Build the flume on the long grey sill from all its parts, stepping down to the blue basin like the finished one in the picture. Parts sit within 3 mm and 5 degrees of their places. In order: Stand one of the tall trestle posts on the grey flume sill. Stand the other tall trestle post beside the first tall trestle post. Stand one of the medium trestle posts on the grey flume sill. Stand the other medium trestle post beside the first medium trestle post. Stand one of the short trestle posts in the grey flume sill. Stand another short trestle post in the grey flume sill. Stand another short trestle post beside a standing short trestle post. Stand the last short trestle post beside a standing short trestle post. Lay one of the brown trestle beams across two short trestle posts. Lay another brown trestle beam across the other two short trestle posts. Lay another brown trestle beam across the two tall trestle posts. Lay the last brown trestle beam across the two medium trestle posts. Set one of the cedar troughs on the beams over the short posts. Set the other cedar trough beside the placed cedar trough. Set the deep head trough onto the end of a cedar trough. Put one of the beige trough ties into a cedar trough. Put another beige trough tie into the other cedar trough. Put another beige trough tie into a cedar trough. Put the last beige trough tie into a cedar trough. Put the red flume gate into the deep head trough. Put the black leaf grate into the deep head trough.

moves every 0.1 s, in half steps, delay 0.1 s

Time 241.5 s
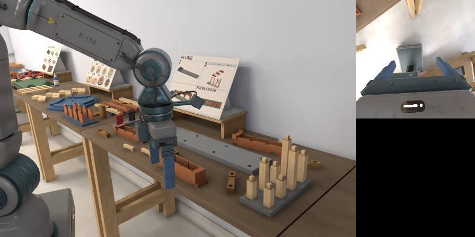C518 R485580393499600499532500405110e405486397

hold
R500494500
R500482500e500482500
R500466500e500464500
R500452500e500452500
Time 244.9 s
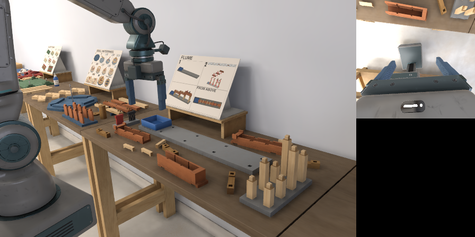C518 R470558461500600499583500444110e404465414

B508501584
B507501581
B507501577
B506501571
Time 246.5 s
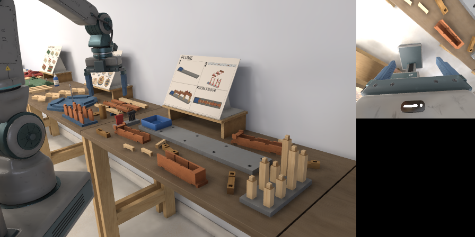C518 R439558499500600499599500484110e399465429

B537498440
B543497431
B547497425
R503500500 B551496420
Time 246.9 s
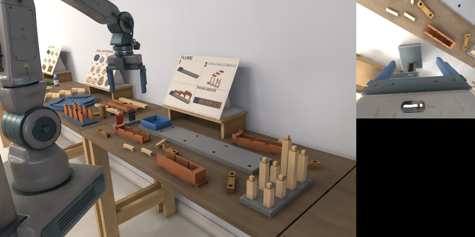C518 R458558505500600499594500467110e406465443

B553496417
B555495414
B554495416
B552496419
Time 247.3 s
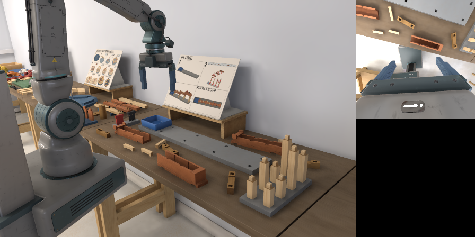C518 R486558508500600499584500445110e420465460

B549496426
B545496432
B539497440
B532498453
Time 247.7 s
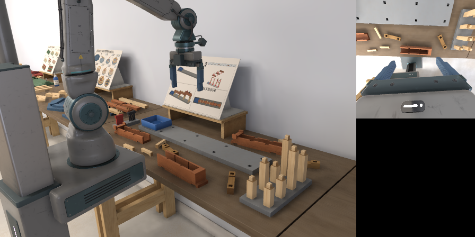C518 R509558505499600499571500430110e435465472

B525498465
R497500500 B517499475
R499500501 B509499488
hold
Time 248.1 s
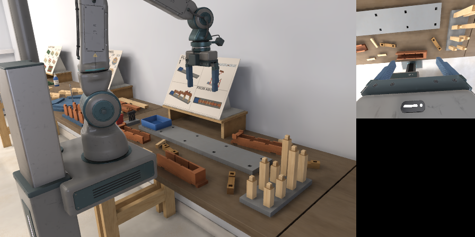C518 R518558503499600499565500424110e442465476

R497498500
hold
hold
hold
hold
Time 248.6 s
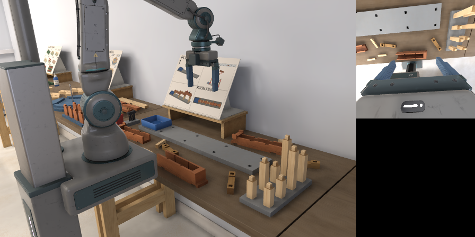C518 R517558504500600499566500425110e442465476

R517502488500500500460 B500500500
R537506472500500500460
R567516453500500500460
R585524440500500500468
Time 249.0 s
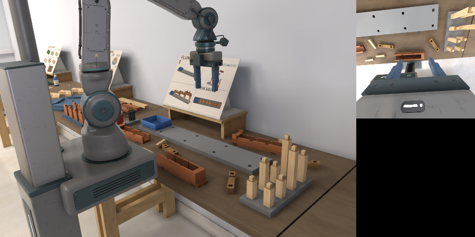C518 R524560499500600499566500425070e447465477

R597530430
R603536427
R601540428
R599546428
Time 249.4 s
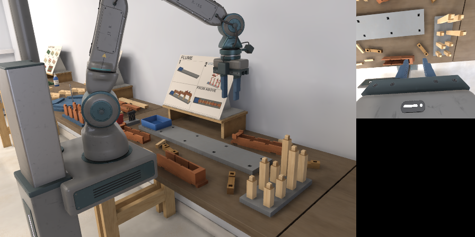C518 R544567484499600500566500425037e465470479

R597550430
R596556431
R594560432
R592564435
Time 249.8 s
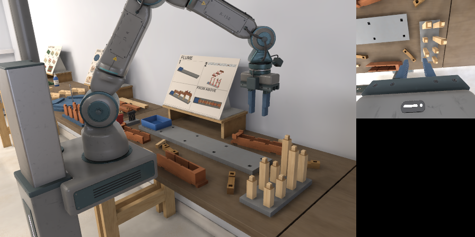C518 R563578470499600499566500425037e486480478

R587564437
R582562443
R563548457
R542534473
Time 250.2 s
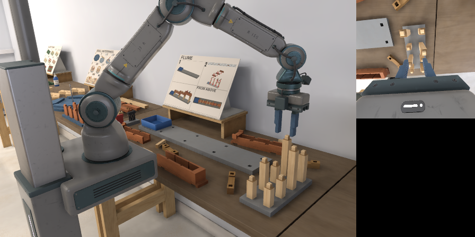C518 R579590458498600499566501425037e502493473

R521518487
R511512494
R507506496
hold
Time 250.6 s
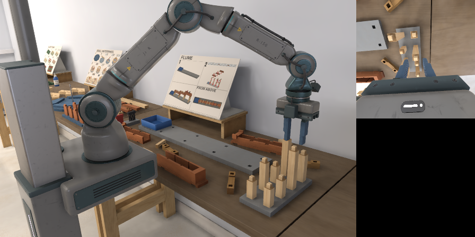C518 R583593456499600499566500425037e505496471

R501500499
R500500500500502500500
hold
hold
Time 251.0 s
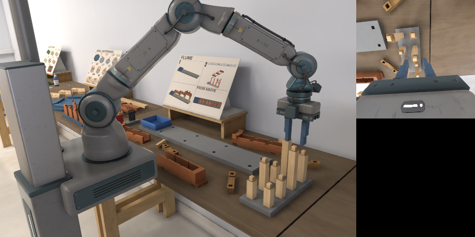C518 R583593456499600499565500424037e505496471

R497520503
R496542504
R499558504
R500556500
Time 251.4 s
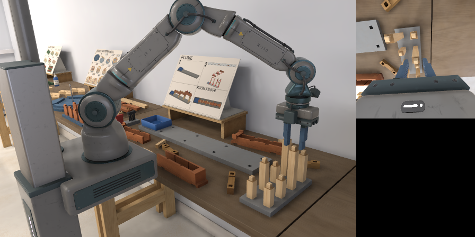C518 R582600456499600499565500424037e507498472

R499544499
R500528500
R500516500
R500510500
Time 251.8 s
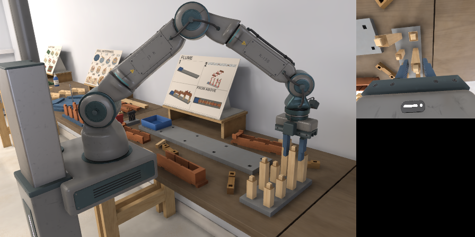C518 R582607456499600499565500424037e510501471

hold
hold
R500498500500502500472
hold
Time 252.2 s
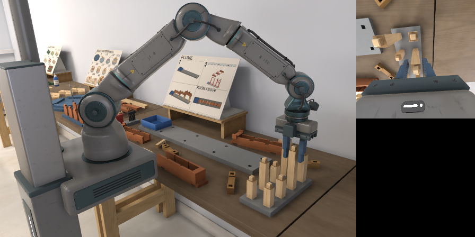C518 R582607456499600499565500424021e510501471

hold
hold
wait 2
R500476500
R499450504
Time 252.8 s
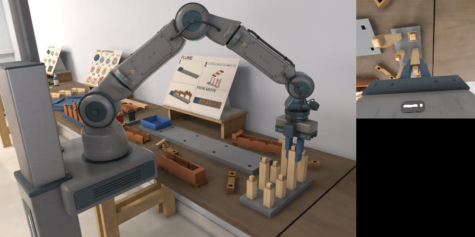C518 R582606456499600499564500424021e509501471

R495414514
R488392530
R479386551500498500500
R468402572
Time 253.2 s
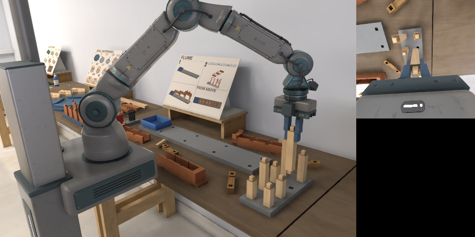C518 R580586462500600499565500424021e501491474

R451450592
R441500606
R444538615
R459552616
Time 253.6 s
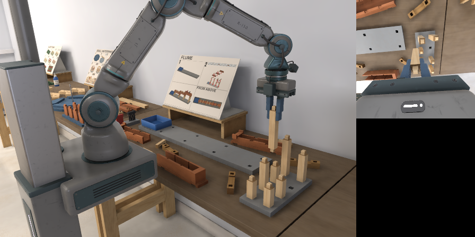C518 R570583482500600499565500424021e492484483

R489556616
R517556613
R531554590
R528550557
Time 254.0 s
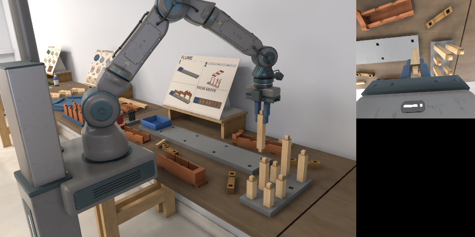C518 R571594504499600499565500424021e497490493

R518536528
R509524511
hold
hold
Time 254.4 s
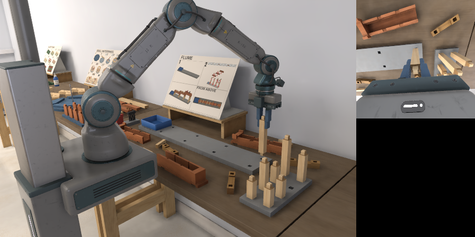C518 R574600508499600499565500424021e501495495

hold
R499500499
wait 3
R500502500
R500506500
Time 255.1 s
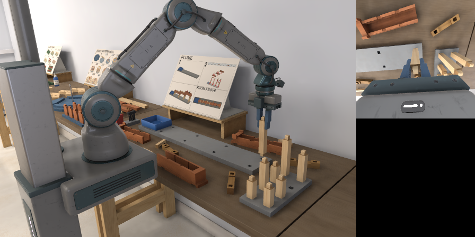C518 R574600508500600499565500424021e500495495

R499510499
R499512499
R499512499
R500512500
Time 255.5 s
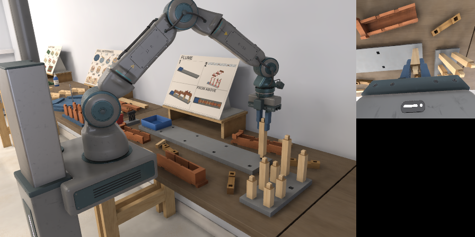C518 R574602508499600499565500424021e501495495

R500512500
R500512500
R500512500
R500512500
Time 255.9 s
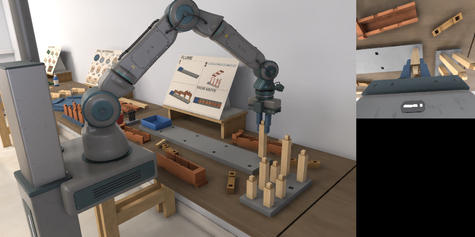C518 R574605508500600499565500424021e502496495

R500512500
R500510500
R500506500
hold
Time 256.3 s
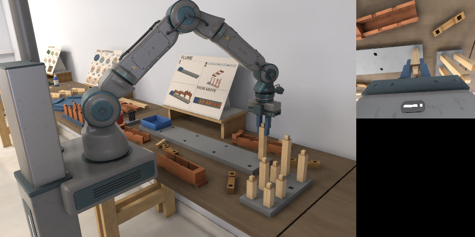C518 R574606508500600499565500424021e503497495

hold
R500500500
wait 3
R500500500500500500511
hold
hold
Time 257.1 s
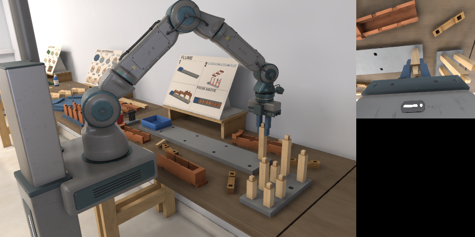C518 R574606508500600499565500424032e503497495

hold
R500498500
R500482500
R500460500
R500424500500498500500
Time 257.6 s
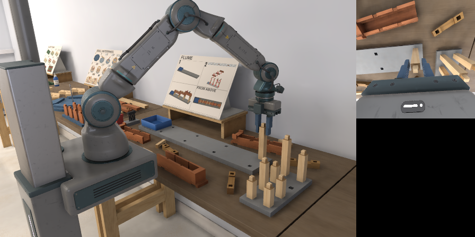C518 R574603508500600499565500424032e501496495

R501398496
R511394471
R521414440
R536450407
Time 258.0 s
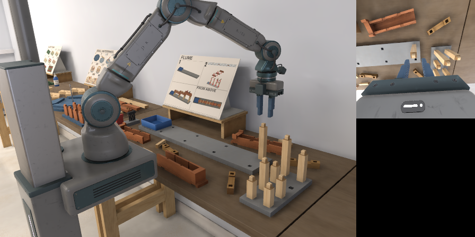C518 R576583502500600499566500425032e496489491

R547484390500500500506
R545522391
R539546407
R522556441
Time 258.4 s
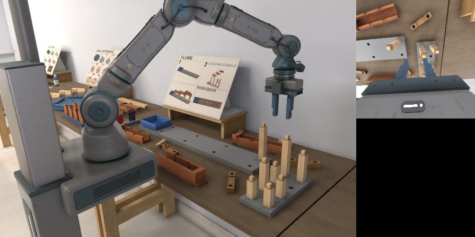C518 R584585481499600499566500425038e503494482

R511550474
R501536496
R499522501
R500510500
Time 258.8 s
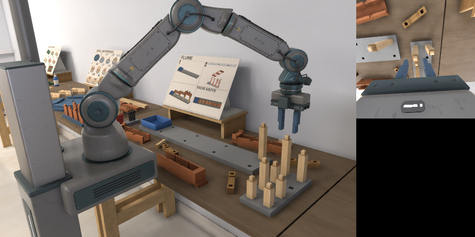C518 R585593478499600499566500425038e506497480

R500504500
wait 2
R500500500
hold
R500502500
R500518500
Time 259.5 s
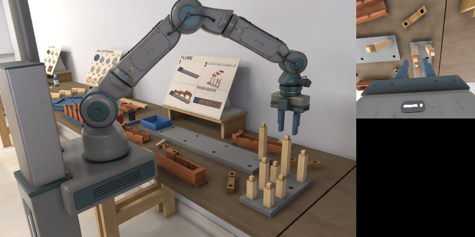C518 R585594478500600499566500425038e506497481

R500536500
R500550500501502501500
R499554501
R500542500
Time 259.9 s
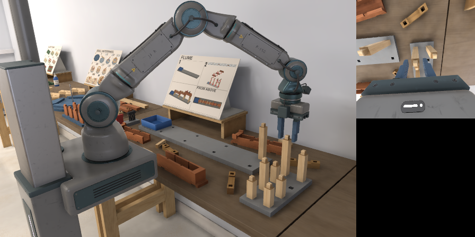C518 R585603478499600500565501424038e509501480

R499528501
R500514500
R500508500
R500504500
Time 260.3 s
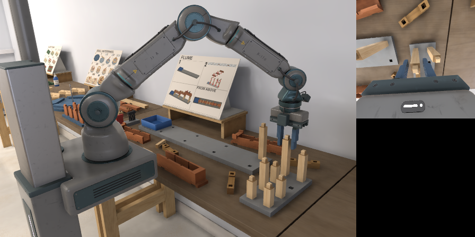C518 R585607478499600500565501424038e510503481

hold
hold
R500500500500500500472
hold
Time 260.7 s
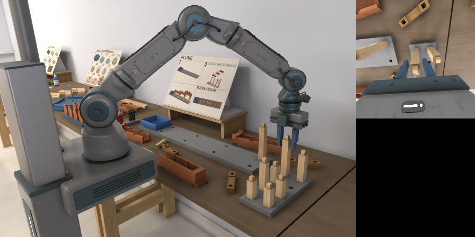C518 R585607478499600500565501424034e510503481

hold
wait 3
R500478500
R497454503
R486422509
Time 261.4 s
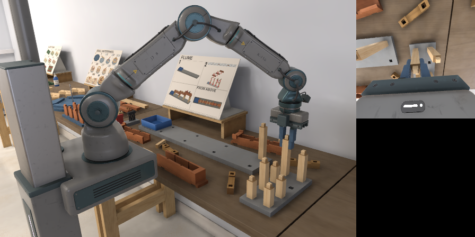C518 R585605478499600500565501424021e509501480

R467412521
R435430540
R407464558
R394496565
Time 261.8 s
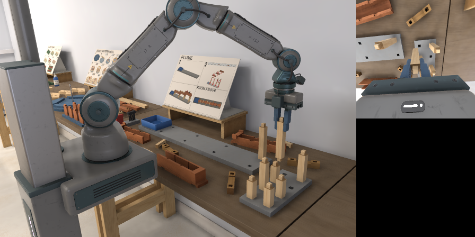C518 R576590484499600500565500424021e497488483

R400516562
R433538541500500500500
R468550522
R492544506
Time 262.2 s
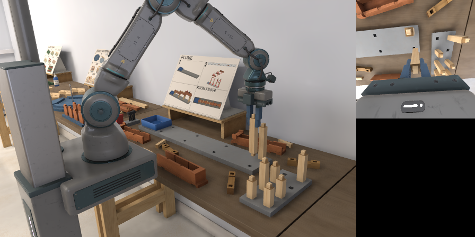C518 R559595494500600500565500424021e490483487

R499528501
R499512499
hold
hold
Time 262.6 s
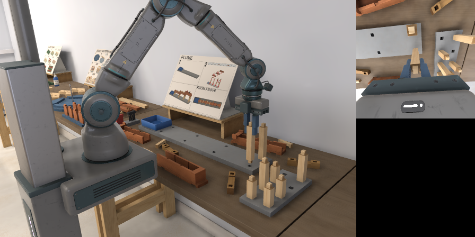C518 R559600495500600500565500424021e491485487

hold
hold
R500502500
R500506500
R497510500
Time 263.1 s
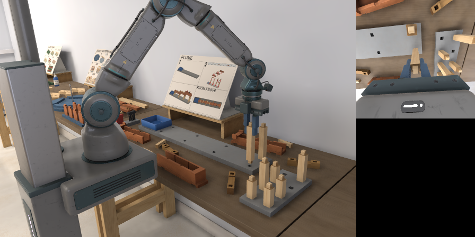C518 R559600494500600500565500424021e492485488

R500512500
R500512500
R500512500
R499512499
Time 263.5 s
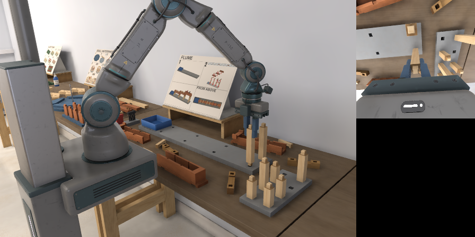C518 R559603495500600500565500424021e493486488

R499512499
R500512500
R500512500
R500512500
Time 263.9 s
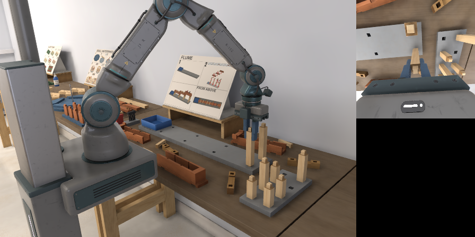C518 R558605494500600500565500424021e494487488

R500510500
R500506500
hold
hold
R500500500
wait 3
R500500500500500500511
